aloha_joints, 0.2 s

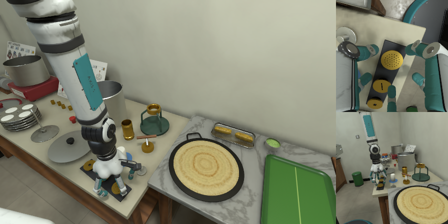R joints 4 43 132 -3 4 -123, 399 -22 824, -1 0 -100, -53 85 0, 84, tips 0 -50 147, 48 -15 146, 29 41 146, -30 40 147, -48 -16 146. Torso joints 779. Base. Camera 104 -274 1383, 79 16 -59, 20 -98 0
[0.065, 0.755, 2.312, -0.046, 0.078, -2.147, 0.53, 0.000, -0.050, 0.147, 0.048, -0.015, 0.146, 0.029, 0.041, 0.146, -0.030, 0.040, 0.147, -0.048, -0.016, 0.146, 0.779, 0.000, 0.000, 0.000]

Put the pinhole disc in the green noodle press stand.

[0.066, 0.761, 2.309, -0.047, 0.072, -2.146, 0.54, 0.000, -0.051, 0.147, 0.048, -0.015, 0.147, 0.029, 0.041, 0.147, -0.030, 0.041, 0.147, -0.048, -0.015, 0.147, 0.779, 0.000, 0.000, 0.000]
